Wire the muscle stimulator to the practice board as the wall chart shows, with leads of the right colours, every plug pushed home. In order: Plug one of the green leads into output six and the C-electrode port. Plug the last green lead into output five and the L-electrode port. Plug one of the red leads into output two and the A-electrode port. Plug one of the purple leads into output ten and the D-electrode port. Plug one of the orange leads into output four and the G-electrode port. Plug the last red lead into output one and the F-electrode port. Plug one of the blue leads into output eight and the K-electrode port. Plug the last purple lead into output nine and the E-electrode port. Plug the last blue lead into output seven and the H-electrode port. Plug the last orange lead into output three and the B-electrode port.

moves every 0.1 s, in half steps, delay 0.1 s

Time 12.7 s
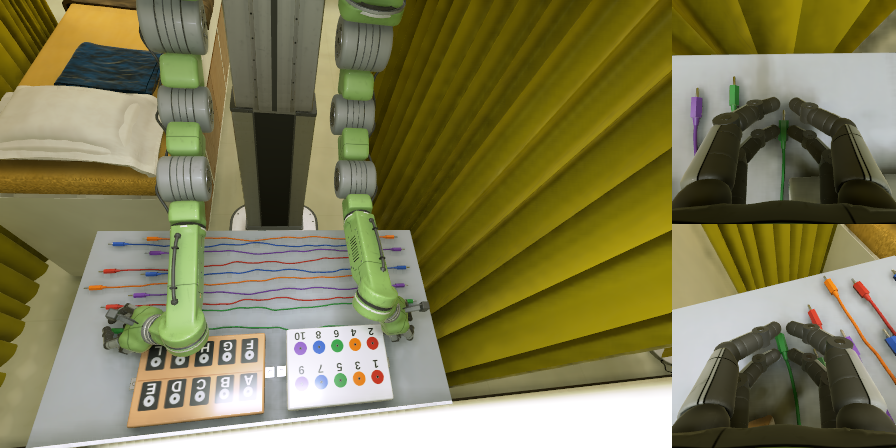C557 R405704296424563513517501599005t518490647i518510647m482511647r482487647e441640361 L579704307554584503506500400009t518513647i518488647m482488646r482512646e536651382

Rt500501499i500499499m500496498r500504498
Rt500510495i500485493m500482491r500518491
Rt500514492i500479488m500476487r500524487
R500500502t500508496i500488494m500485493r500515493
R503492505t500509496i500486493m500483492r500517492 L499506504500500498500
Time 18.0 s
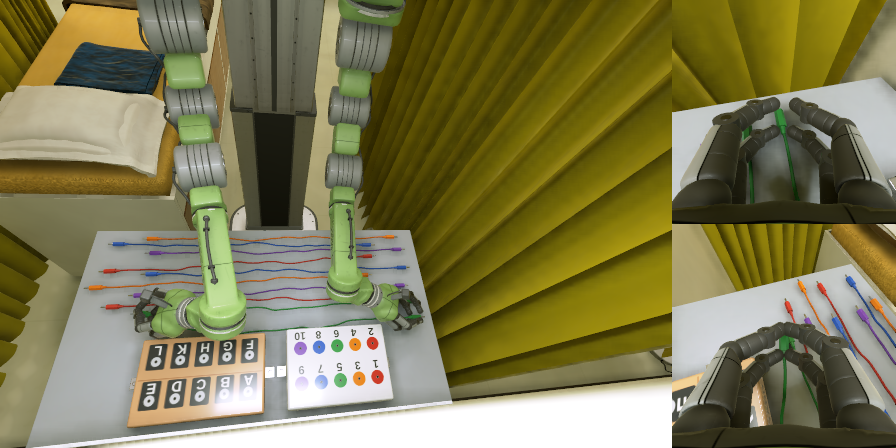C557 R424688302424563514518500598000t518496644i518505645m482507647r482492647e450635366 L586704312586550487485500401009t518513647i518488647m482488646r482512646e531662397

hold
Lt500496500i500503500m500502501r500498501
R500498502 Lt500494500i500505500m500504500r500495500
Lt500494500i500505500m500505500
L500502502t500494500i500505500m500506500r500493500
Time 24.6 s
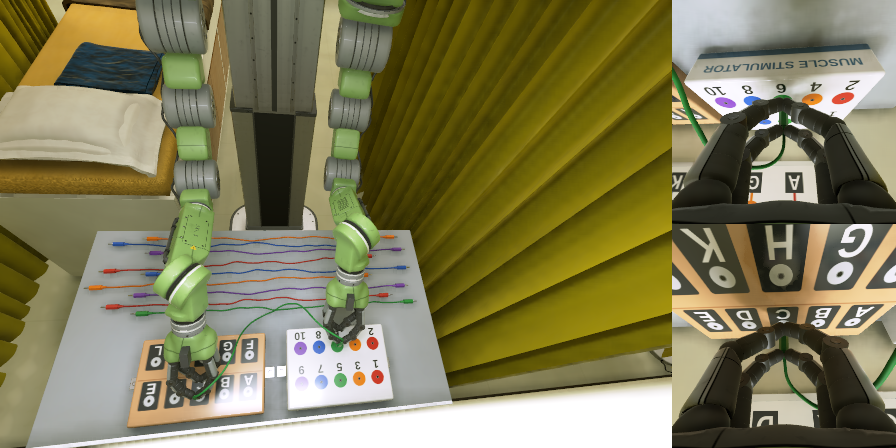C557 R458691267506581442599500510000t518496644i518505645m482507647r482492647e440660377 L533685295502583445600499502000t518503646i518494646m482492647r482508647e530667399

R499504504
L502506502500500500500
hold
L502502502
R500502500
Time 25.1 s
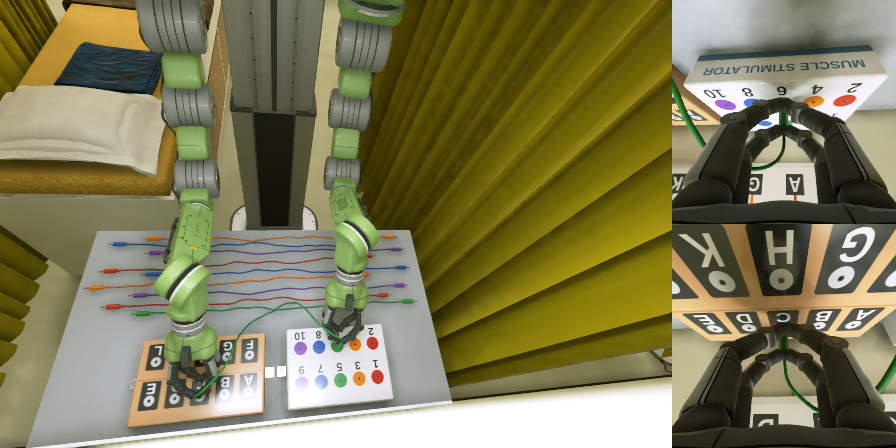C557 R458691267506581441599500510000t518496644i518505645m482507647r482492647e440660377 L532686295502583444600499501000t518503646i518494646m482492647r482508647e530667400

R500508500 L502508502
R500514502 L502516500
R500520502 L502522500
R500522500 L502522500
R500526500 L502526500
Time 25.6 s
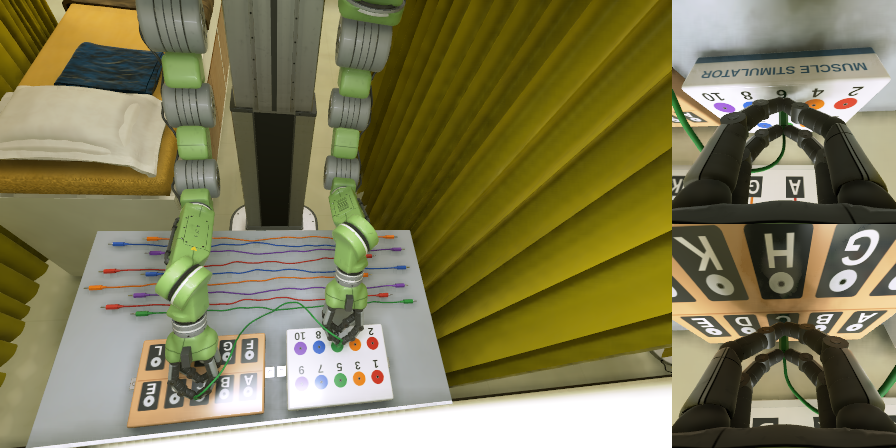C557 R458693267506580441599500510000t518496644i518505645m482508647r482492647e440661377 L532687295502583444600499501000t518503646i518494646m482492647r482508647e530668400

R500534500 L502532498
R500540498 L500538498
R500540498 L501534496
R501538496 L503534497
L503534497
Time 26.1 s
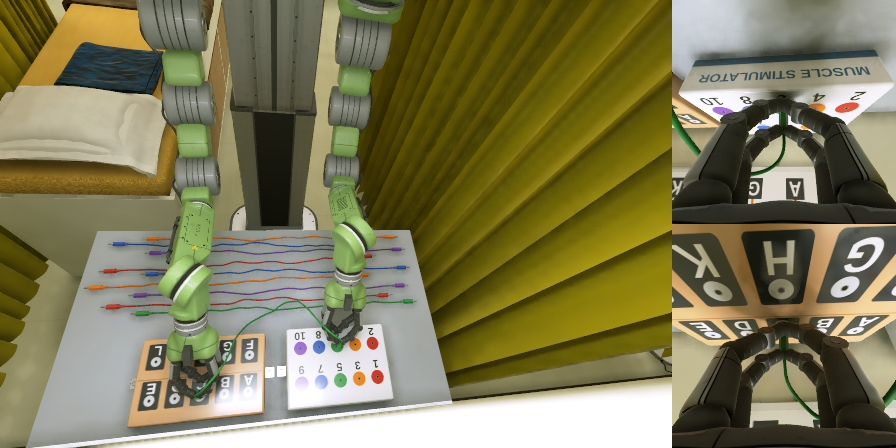C557 R458694267506579439599500510000t518496644i518505645m482508647r482492646e440661378 L532689295502581442600499501000t518503646i518494646m482492647r482508647e530668401

hold
hold
hold
R499524496t500531476i500456461m500452457r500548457 L502524498t500466473i500548457m500549456r500451456
R500514498t500519488i500470480m500467477r500534477 L502512498t500480486i500533477m500535476r500466476
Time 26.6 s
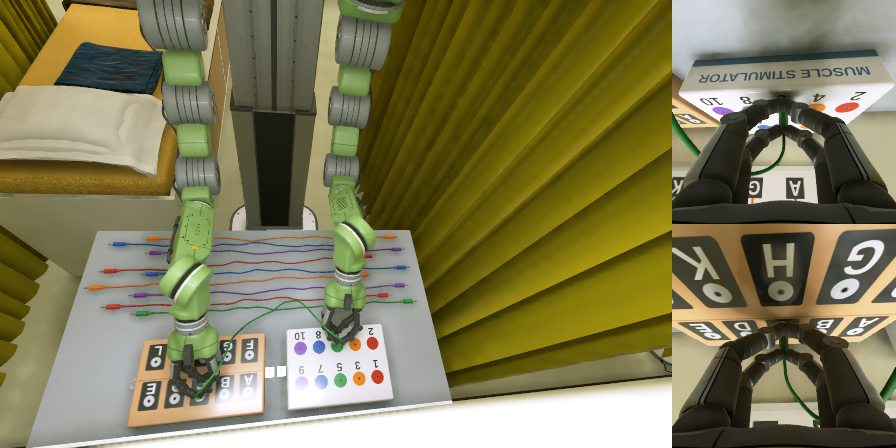C557 R458694267507579439599500510000t518496644i518505645m482507646r482491647e440662378 L532689295502581441600498501000t518503646i518494646m482492647r482508647e530669401

R500506498t500500499i500495497m500492495r500509495 L502504500t500500498i500507496m500509495r500492495
R500500498t500492502i500507502m500505500r500496500 L502498500t500509501i500494500m500496500r500505500
R500496502t500493502m500506501 L501494504t500508501m500495500r500506500
R499490506m500506501r500495501 L500488508m500495500r500506501
R499476514t500497501r500496501 L501476516
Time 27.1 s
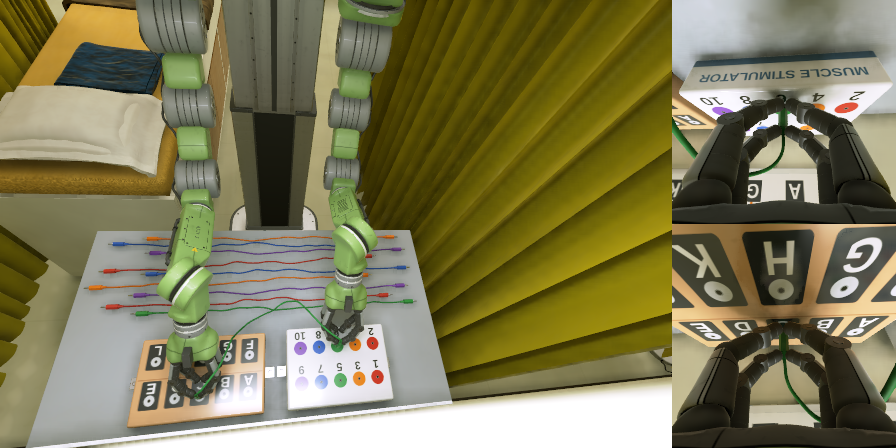C557 R458694267506581441599500510003t518490646i518509646m482510646r482490646e440661378 L533689295502583444600499501003t518510646i518491646m482489647r482510646e530668401

R499460524m500501500r500499500 L499462524m500499500r500501500
R495448534505496505500i500501500m500499500 L499450535505504497500r500499500
R492440539510490512500r500501500 L502442539510508490500m500501500
R485442540518482522500 L511444535520516482500
R480450539526474530500 L520452531530524474500
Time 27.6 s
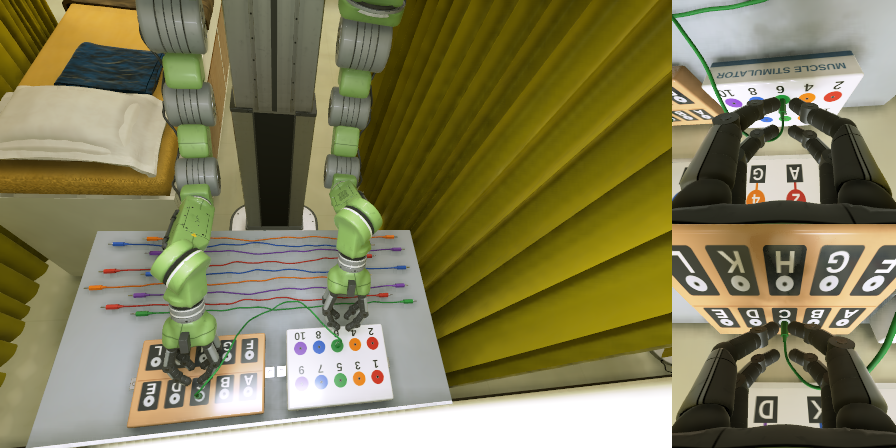C557 R457684274505583444599504514009t518487647i518512647m482513646r482487646e440660379 L533678302503585447600495499008t518513647i518488646m482487647r482513647e530666401

R474462535529470535500 L529464527535528471500
R468476534531470535500 L536478524535528471500
R462486535531472537500 L542486523535528471500
R460488534529472537500 L544492522535528471500
R458490536531470537500 L544500522535528471500
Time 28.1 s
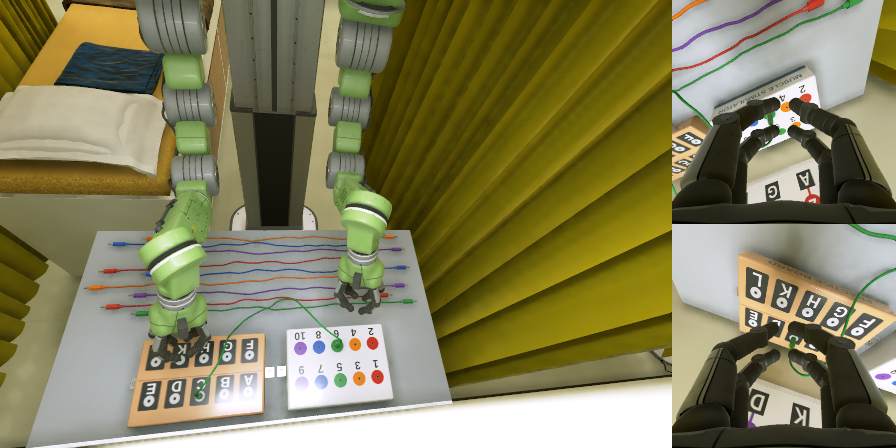C557 R449676284489593466587526541009t518487647i518512647m482512646r482487647e442651373 L542670309516594471592475470008t518513647i518488646m482487646r482512647e530654392

R458492536531470537500 L542506521535528469500
R460494534531470537500 L541510519533528468500
R460494532531470537500 L539514519533528470500
R462496533529470537500 L539518520533528470500
R465500531529472537500 L539518520533528470500
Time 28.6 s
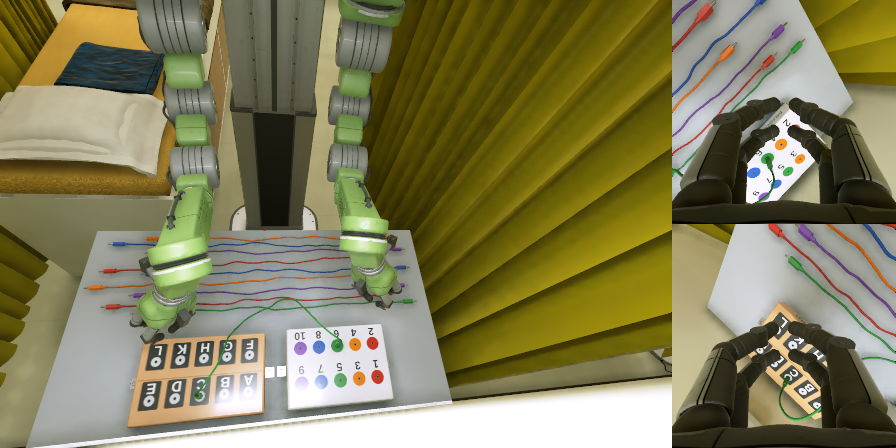C557 R437674293464592485561535571009t518487647i518512647m482512646r482487647e443643373 L554672315538592495572467439008t518513647i518488646m482487646r482512647e530645389

R465506531529472537500 L537520520533528470500
R467512530529470537500 L535520518533528470500
R469520528529472537500 L535520518531528470500
R471524529529472537500 L535522518531528470500
R474526527529470535500 L533524517533528470500
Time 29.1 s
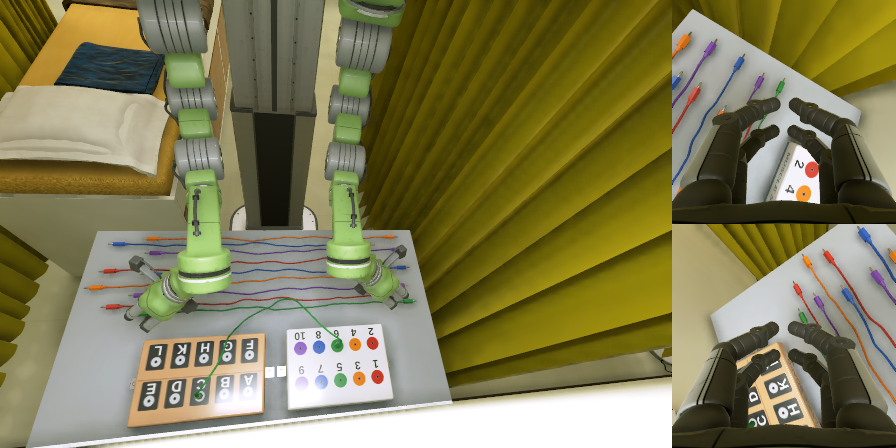C557 R427676301437578495527528592009t518487647i518512647m482512646r482487647e445642377 L565677320562578508543474414008t518513647i518488646m482487646r482512647e528646390

R474532525529472535500 L531526517533528470500
R479544524527472536500 L534538515533528470500
R483554521525472534500 L532550511530526474500
R489560512519480525500 L529554508521518480500
R497556505510490512500 L523550507511510488500
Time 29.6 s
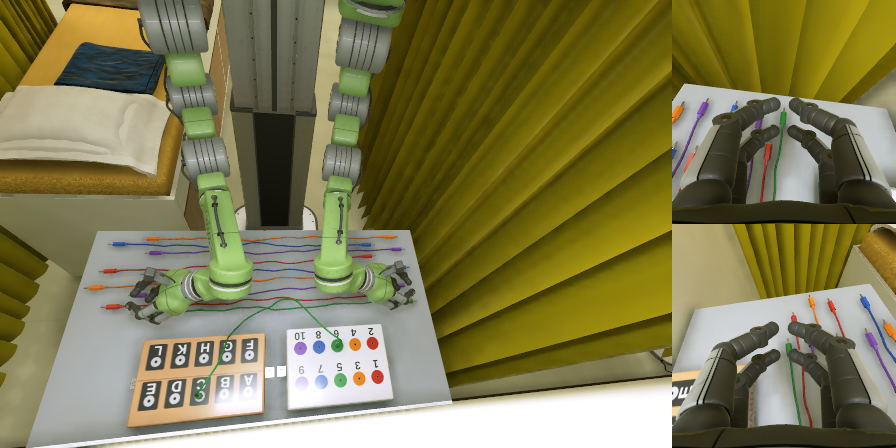C557 R421684307418557493497508600009t518487647i518512647m482512646r482487647e446649384 L574685323581557510517493402009t518513647i518488646m482487646r482512647e527652394

R499538504503496505500 L516534503
R499522504 L508518502
R500508502 L502506502
hold
hold
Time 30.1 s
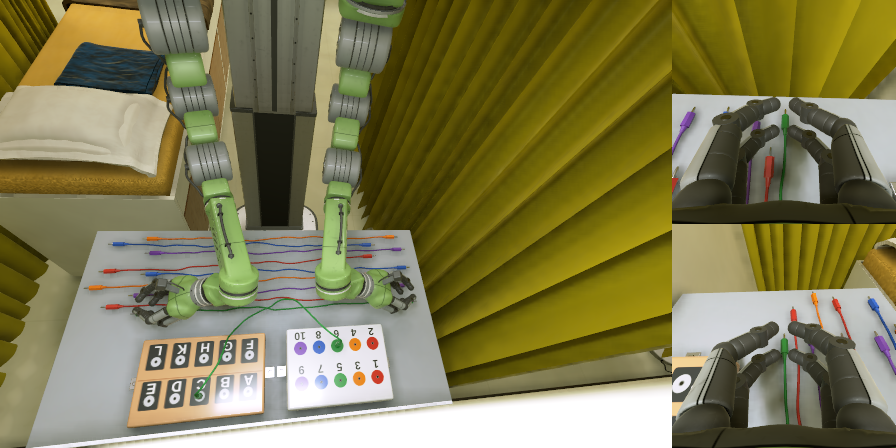C557 R420695307414550491490500599009t518487647i518512647m482512646r482487647e447653384 L579695324586550509511500401009t518513647i518488646m482487646r482512647e528656395

L500498502
hold
hold
R494522499 L504520499500502500500
R491542496 L511540498
R488542498 L512542501
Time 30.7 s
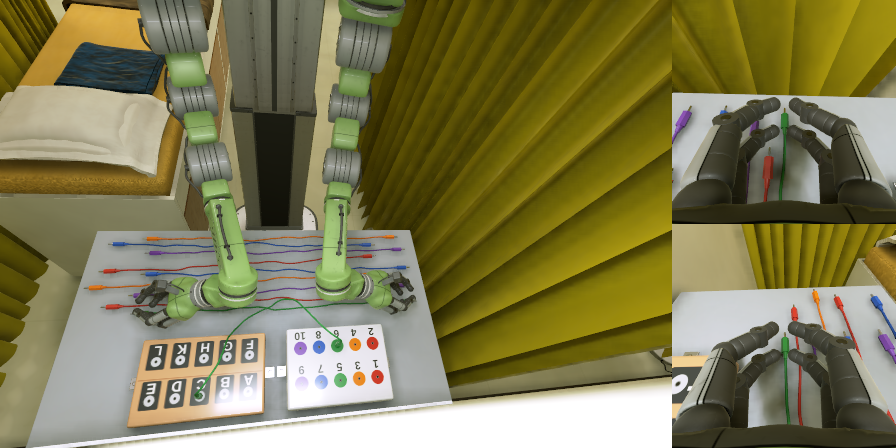C557 R420698307414550491490500599009t518487647i518512647m482512646r482487647e447653384 L579698324586550508510500400009t518513647i518488646m482487646r482512647e528656395

R490528498 L510528500
R489518502 L509518504
R491510502 L509512504
R493506503 L505504503
R493506503 L503502503
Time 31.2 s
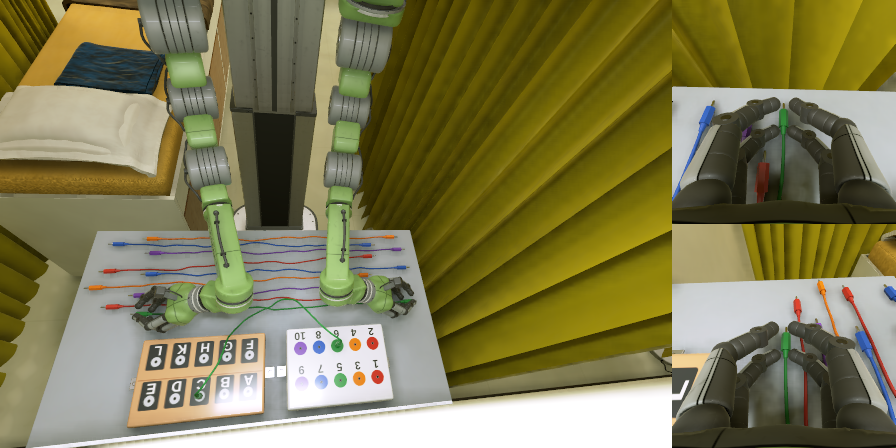C557 R417704306414550491490501599009t518487647i518512647m482512646r482488646e446655383 L582704324586550508510500400009t518513647i518488646m482488646r482512647e529658394

R493506503
Rm500501501 Lr500501500
hold
Rt500506500i500495500m500496501r500504501 Lt500495500i500504500m500504500r500496500
L500502502
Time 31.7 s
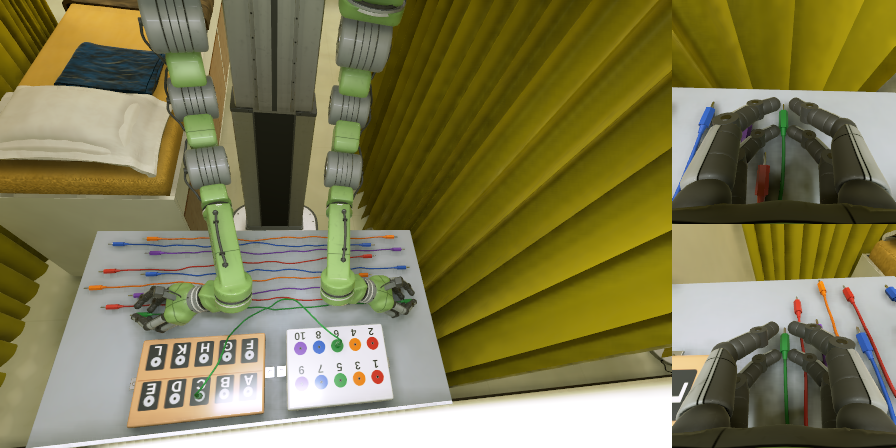C557 R417704306414550491490501599009t518487647i518512647m482512646r482488646e446655383 L583704324586550508510500400008t518512647i518488646m482488646r482512646e529658394

Rt500506500i500494500m500496500r500505500 Lt500495500i500504500m500504500
Rm500499499r500502499 Lt500495500i500505500m500499500r500500499
Rt500505497i500492496m500490496r500510496 Lm500499500r500501500
Rt500505497 Lt500495497i500508496m500510496r500490496
R497502503t500504498i500495498m500492498r500508498 L500500502t500498498i500504497m500506498r500494498
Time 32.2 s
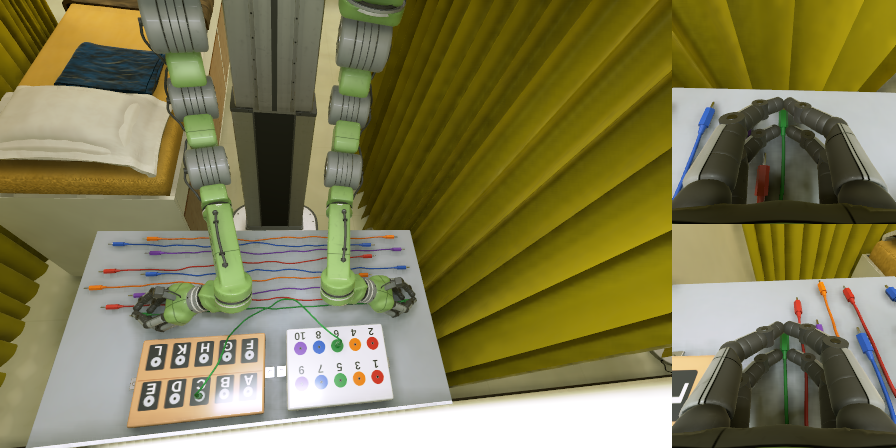C557 R417704306414550491490501599000t518494646i518506646m482510646r482491647e446655383 L583704324586550508509500400000t518506647i518493647m482489646r482510646e529658394

R497498505t500507497i500491496m500489496r500511495 L500494502t500497498i500505497m500508498r500493498
R497490503i500490496m500488495r500513495 L500486502t500494498i500508497m500511497r500490497
R499480504t500508497i500488495m500487494r500514494 L498478502t500493497i500510496m500512496r500488496
R503470505t500509496i500487494m500485493r500515493 L495470503t500492497i500511496m500513495r500487495
R507464506i500486494m500484493r500516493 L491464504t500492496i500512494m500512494r500487494
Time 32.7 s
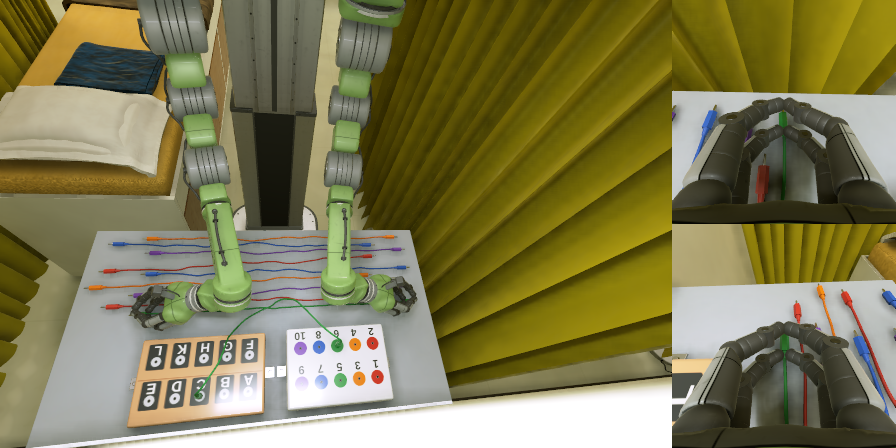C557 R417701306414550491490500599000t518495646i518506646m482509647r482492647e446655383 L582701323586550508510500400000t518505646i518494646m482494646r482506646e529658395

R510462502t500510495i500485492m500483492r500517492e503494497 L489462502t500491496i500514494m500513494r500488494e497482497
R512468502t500511494i500484491m500482491r500518491 L488468499t500490495i500515493m500514493r500486493
R510480502t500512494i500482491m500481490r500519490 L490478500t500496498i500506498m500505498r500495498
R504490501t500513493i500481490m500479489r500521489 Lt500498499i500503499m500502499r500498499
R500496502t500514493m500478489r500522489
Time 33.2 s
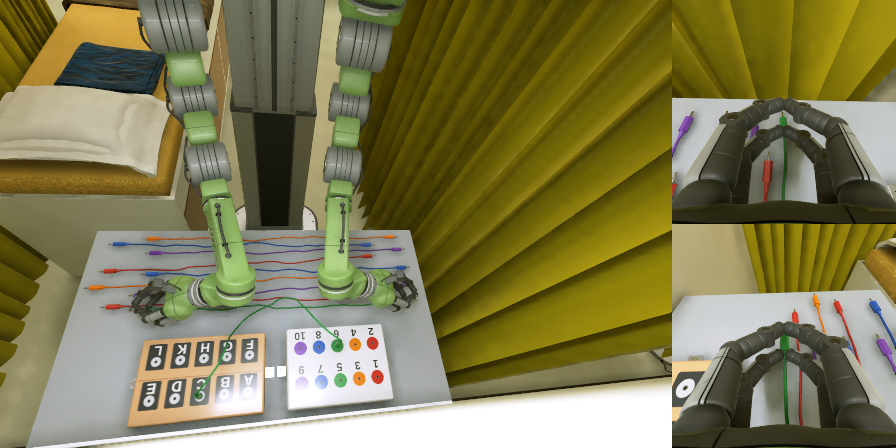C557 R419694306414550491490500599000t518495646i518506646m482508647r482492647e446654384 L580693323586550508509500400000t518505646i518494646m482494646r482505646e528655395

Ri500479489m500477488r500523488
Rt500515492i500478488m500476487r500524487
Rt500516492i500477487m500475486r500525486 Lt500498498i500503498
Rt500517491i500476486m500473485r500526485 L497504503t500500499i500501499m500501499r500500499
Rt500517490i500474485m500472484r500527484 L495508505t500505500i500496500m500497500r500504500
Rt500518490i500473484m500471483r500529483 L495506503t500507501i500493501m500494501r500507501
Rt500519489i500472483m500470482r500530482
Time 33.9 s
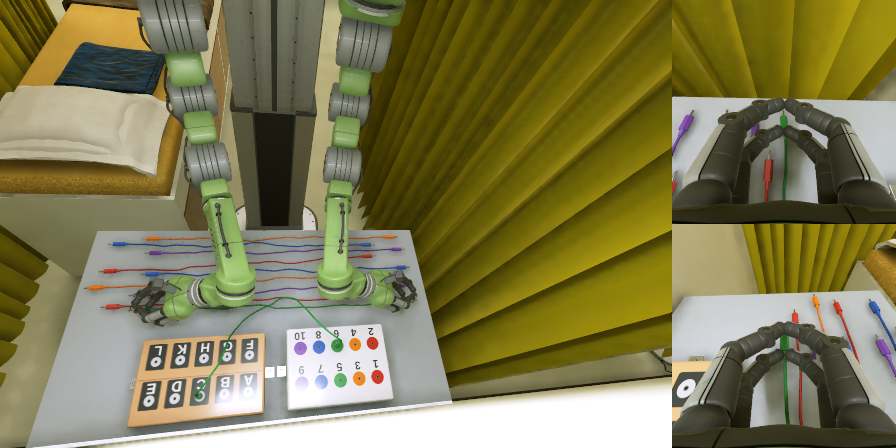C557 R419694307414550491490500599000t518496646i518506646m482508647r482492647e446653384 L579694324586550508510500400000t518508646i518493646m482492646r482507646e528655396

Rt500520488i500471482m500469481r500531481 Lt500503500
Ri500470481m500468480r500532480 Li500499500
Rt500521487i500469480m500467479r500533479
Rt500522487i500468479m500466478r500534478 Lt500499500r500499500
Rt500522486i500467478m500465477r500535477 L500504502i500501500
Rt500523486i500466477m500464476r500536476e501486496 L502522498500494500500e501502496
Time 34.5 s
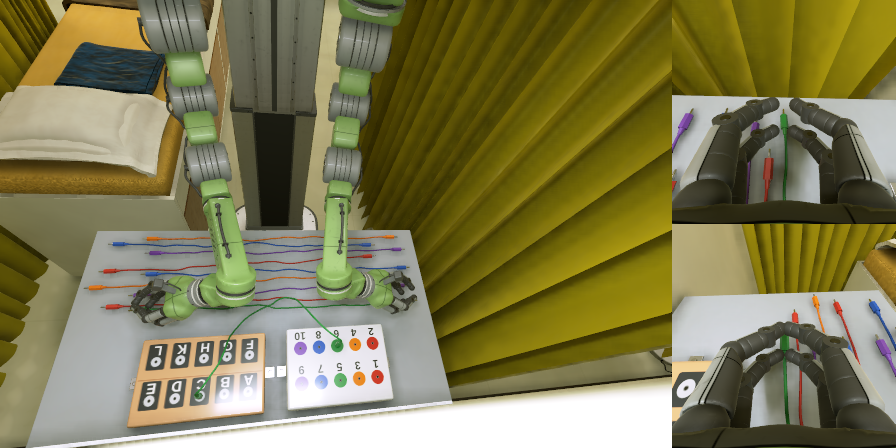C557 R419694307414550491490500599000t518496646i518506646m482508647r482492647e446653384 L579695324586550508510500400010t518513646i518487647m482487647r482513647e528655395

Rt500524485i500465476m500463475r500537475 L507540497500488500500e502498462
Rt500525484i500465475m500462474r500538473 L509540498500488500500
Rt500525483i500464473m500461472r500538472 L510530502r500501500
Rt500526483i500463473r500539471 L509518504
Rt500526482i500462471m500459470r500540470 L509510506
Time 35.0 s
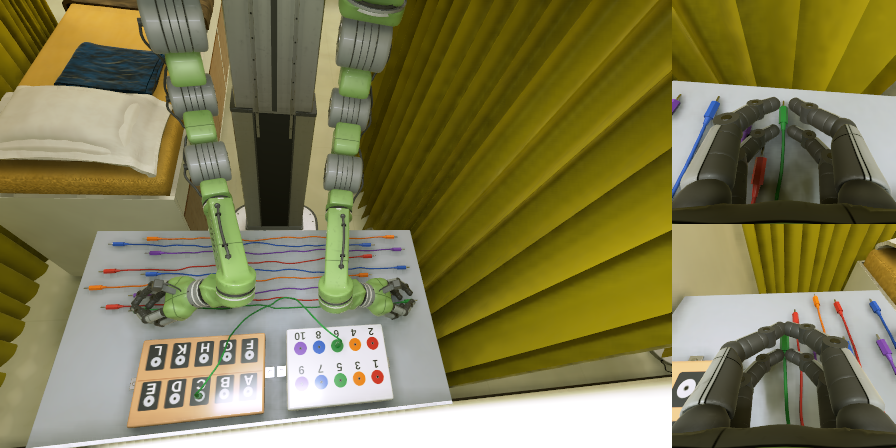C557 R419694306414550491490500599000t518496645i518506646m482508647r482492647e446652384 L581703323585550514516500401009t518512646i518488647m482487647r482512647e529655390

Rt500527481i500461470m500459469r500541468 L507506506
Rt500528481m500458468r500542468 L505506505m500500499
Rt500528480i500460468m500457467r500543466 Lm500499500
Rt500529479i500459467m500456465r500543465
Ri500458466m500456464r500544464 Lm500500501
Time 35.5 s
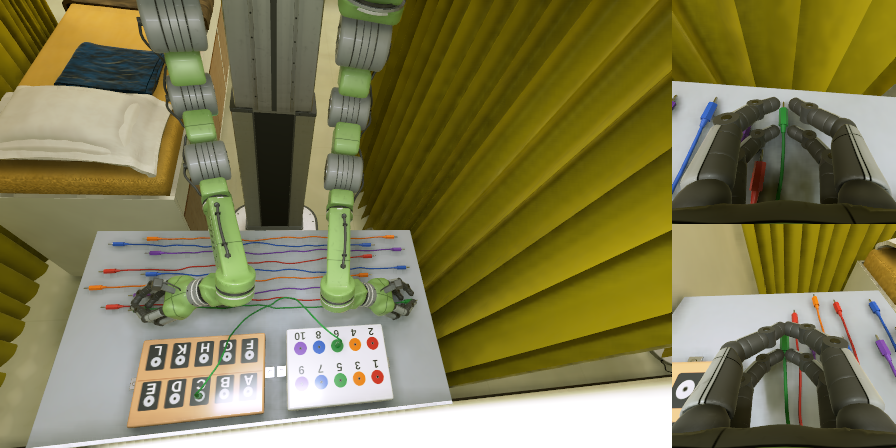C557 R419694307414550491490500599000t518497645i518506646m482508647r482493647e446652384 L582704323585550514516500401009t518512646i518488647m482487646r482512646e529655390

Rt500530478i500457465m500455463r500545463
Rt500531477i500457463m500454462r500546461 L503504505
Ri500456462m500453461r500546460 L505502505r500501501
Rt500532476i500455461m500453459r500547459 L507502506
Rt500532475i500455460m500452458r500547458
Rt500533475i500454459m500452457r500548457 Lm500499501
Rt500533474i500453458m500451456r500549456 L501504504t500498500i500503499m500502500r500498500
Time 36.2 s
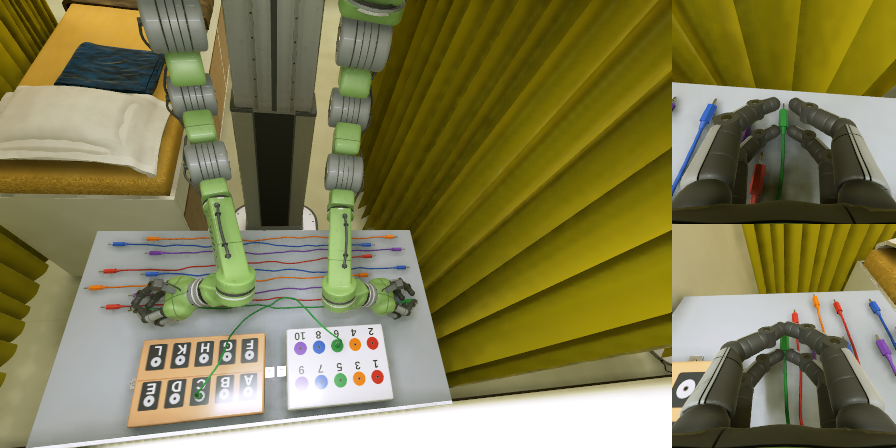C557 R419694307414550491490500599000t518497645i518506646m482508647r482493647e446652384 L583704323585550514516500401009t518512646i518488647m482488646r482512647e530655390

Rt500534473i500453456m500450454r500549454 Lt500495500i500506500m500505500r500495500
Rt500534472i500452455m500450453r500550453
Rt500535472i500452454m500450452r500550452 Lt500495500i500505500m500505500r500495500
Lt500499500i500501499m500502499r500498499
Lt500495498i500508496m500510496r500490496
Lt500495497i500510495m500511495r500489495
L501500504t500492496i500512495m500514494r500487494
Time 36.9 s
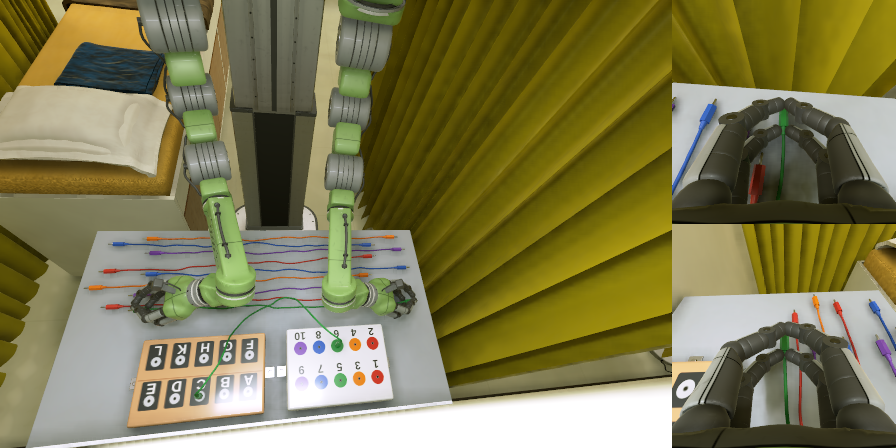C557 R419694307414550491490500599000t518497645i518506646m482508647r482493647e446652384 L583704323585550514516500401000t518507646i518494646m482491647r482509647e530655390

L501494504i500512495m500515494r500486494
L499484504t500491496i500513494m500515493r500485493
L497472503i500514493m500516492r500484492
L494464501t500490495i500515492m500517492r500482492
L489464502t500489495i500517492m500518491r500481491
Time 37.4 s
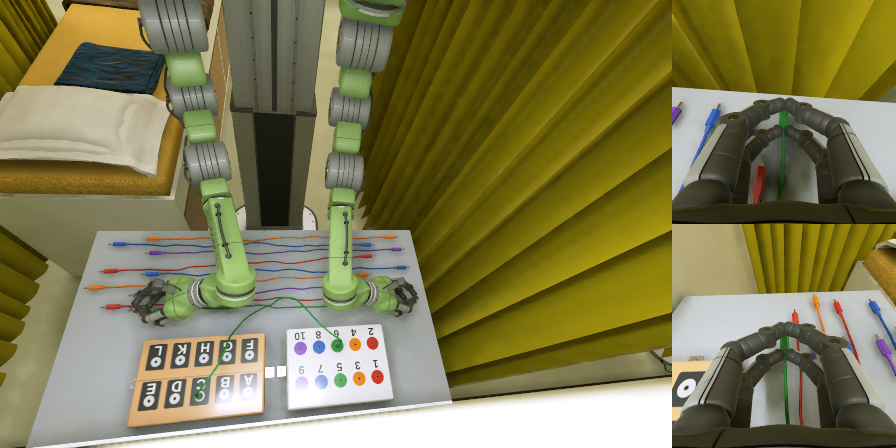C557 R419694306414550491490500599000t518497645i518506646m482508647r482493647e446652384 L583700324585550514516500401000t518506646i518495646m482492646r482508647e530655391

L488466499t500488494i500518491m500520490r500480490
L488472499t500487494i500519490m500521489r500479489
L494482501t500486493i500520489m500522488r500478488
L498494502i500521488m500523487r500476487
Lt500485492i500522487m500525486r500475486
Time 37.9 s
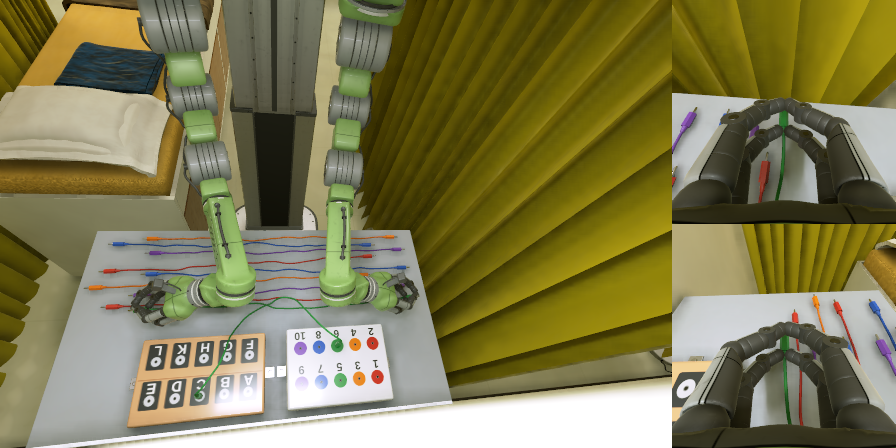C557 R419694306414550491490500599000t518497645i518506646m482508647r482493647e446652384 L580693323585550514516500401000t518506646i518495646m482492647r482508647e529653392

Lt500484491i500523486r500474485
R500498502 L500496502t500483491i500524486m500527485r500473485
R500490502495504495500 L496484499495496505500t500482491i500525485m500528484r500472484
R498478500490510488500 L493468494490492510500t500482490i500527484m500529483r500471483
R498466500484520478500 L490448490480484518500t500481489i500528483m500530482r500470482
R497460497478528469500 L488436489474476527500t500480489i500529482m500531481r500469481
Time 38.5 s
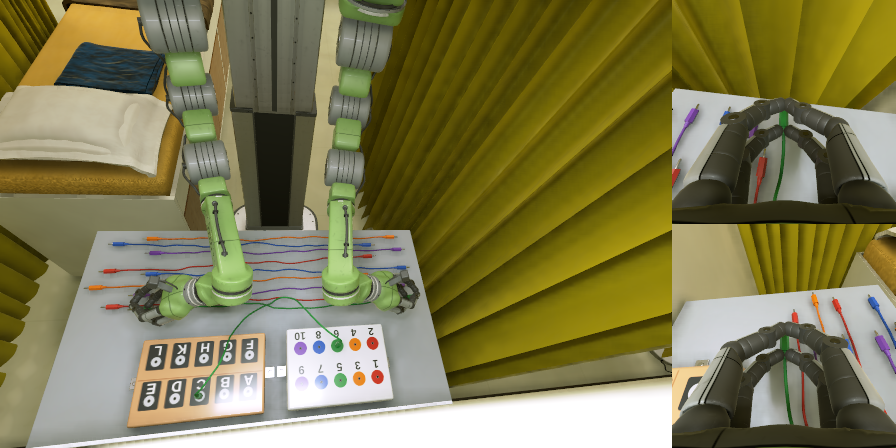C557 R419691306417555493495505600000t518497645i518506646m482508647r482493647e446651384 L579689322582556515520496402000t518505646i518495646m482492647r482508647e529652391

R497458497475532464500 L486434487471472531500t500479488i500530481m500532480r500468480
R496460499473532464500 L485440485469472530500t500479487i500531479m500533478r500467478
R498462500473532466500 L481446482469474530500t500478487i500532479m500534478r500466478
R498464500475532466500 L480450479469474530500t500477486i500533478m500535477r500465477
R499464496475532466500 L478452479469472532500t500477485i500534476m500536475r500464475
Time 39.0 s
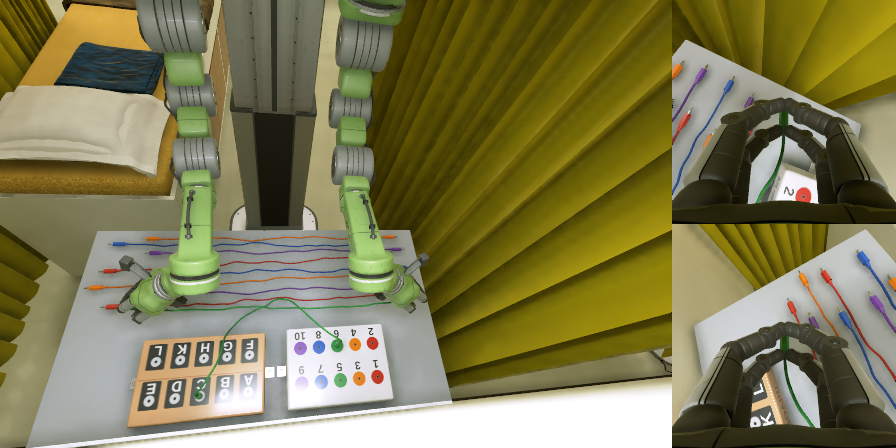C557 R419681306437578498529525592000t518497645i518506646m482508647r482493647e442646381 L574674317559579513547479414000t518505646i518496646m482492647r482508647e532642385

R499468494475532464500 L476454477469472532500t500476484m500537474r500463474
R501468494475532464500 L474458476471474531500t500475484i500535474m500538473r500462473
R503468495473532466500 L472458476471474531500t500475484i500536473m500539472r500461472e517470487
R504470493473530466500 L471462473469474530500t500474483i500537472m500540471r500460471e515470495
R504470493475530466500e478498499 L471466473469474530500t500474482i500538471m500541470r500459470e515482497
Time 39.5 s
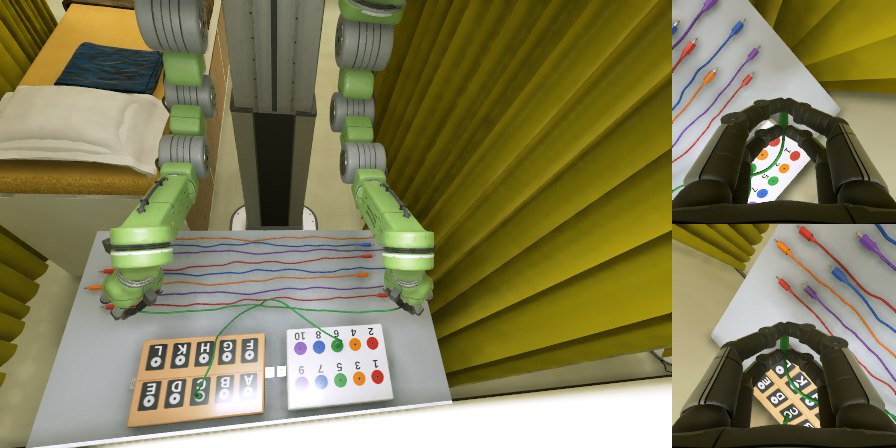C557 R420674303462592493560531574000t518497645i518506646m482508647r482493647e436644380 L568664310535594501571475434000t518505645i518495646m482492647r482508647e537634381

R504470493475532464500e479496504 L467476471469474532500t500473482i500539470m500541469r500458469e513498499
R506472491475532464500 L464482468469474532500t500472481i500540469m500542468r500458468
R508476490475530466500e481514504 L461494463469474530500t500472480i500540467m500543466r500457466e507512495
R509478486473530466500 L458500458469474530500t500471480i500541467m500544465r500456465
R512486480473532464500 L454504457469474532500t500470479i500542465m500545464r500456464
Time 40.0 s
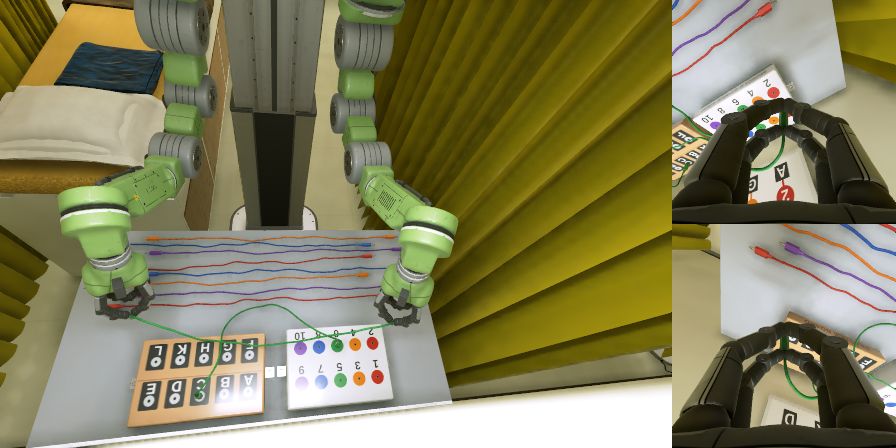C557 R423666299491596474588519543000t518497645i518506646m482508647r482493647e431645381 L556659299507597477592484463000t518504645i518495646m482492647r482508647e539633381

R516492473475532466500 L449506452469474530500t500470478i500543464m500545462r500455462
R520498461479524473500 L440506438474478525500t500469477i500543463m500546461r500454461
R523500452486518481500 L433504429480484518500i500544462m500547460r500453460
R520500455492510488500 L442504437488492510500t500468476i500545460m500547459r500453459
R515500466 L455504454t500468475i500545459m500548457r500452457
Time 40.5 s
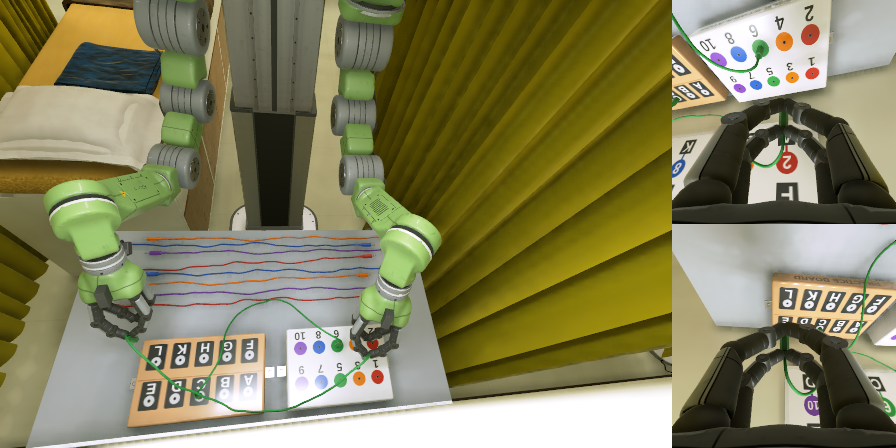C557 R429665289507590457598501519000t518497645i518506646m482508647r482493647e428653379 L541660282493589456599500484000t518504645i518495645m482492647r482508647e537641378

R510500480 L473502472t500467474i500546458m500549456r500452456
R506498493498500500500 L486498487i500546457m500549455r500451455
L496498499t500466474i500547456m500550454r500451454
R502496502 Lt500466473i500548455m500550453r500450453
L500500502i500548454m500550452r500450452
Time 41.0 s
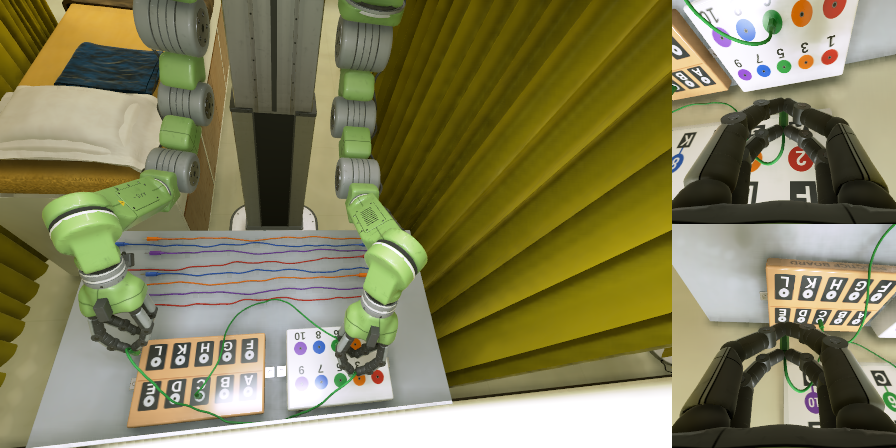C557 R430665284508590456598500519000t518497645i518506646m482508647r482493647e429652376 L535660276493589455599500484000t518504645i518495645m482492647r482508647e535639374

hold
hold
hold
hold
hold
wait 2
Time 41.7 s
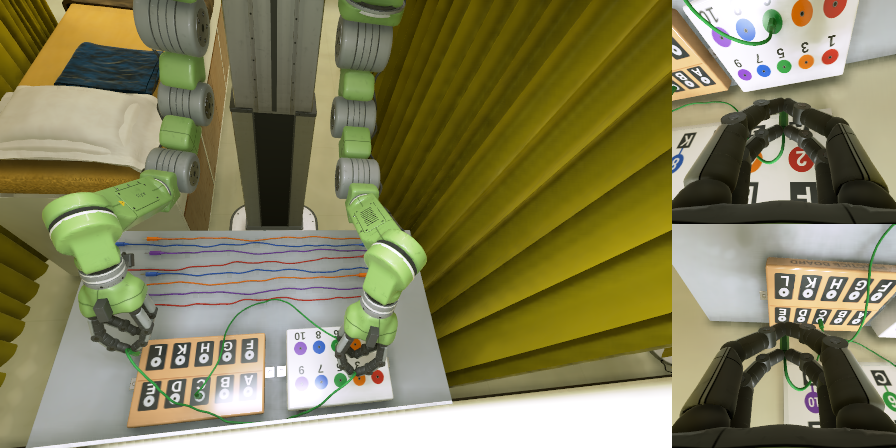C557 R431665284508589456598500519000t518497645i518506646m482508647r482493647e429652376 L535660276493589455599500484000t518504645i518495645m482492647r482508647e534640374

R500516502502500500500 L499514504498500502500
R500534500 L499530504
R502550500 L501548504
R502558502 L502558502498500500500
R499562504 L501562504
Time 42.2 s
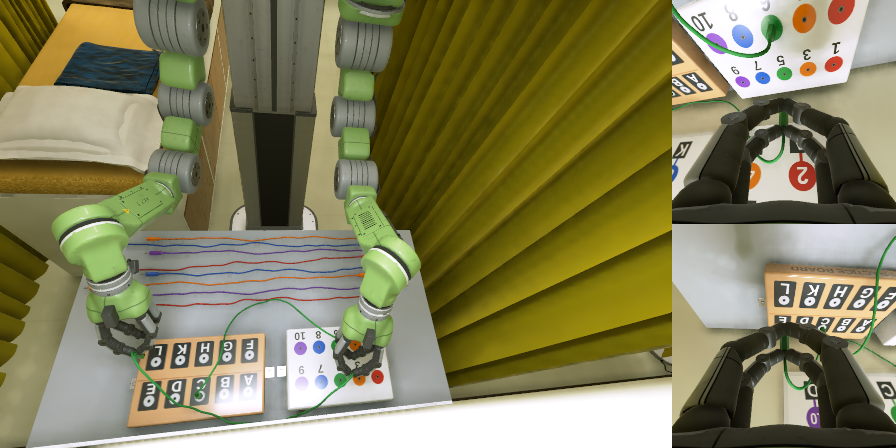C557 R431672284508590457598500519000t518497645i518506646m482508647r482493647e429655377 L535667276492588454599500484000t518504645i518495645m482492647r482508647e534643376

R499558504500500500500 L499558504
R499550504 L499550504
R500538502 L500538502
R500526502 L502526502
R502516502 L502518502
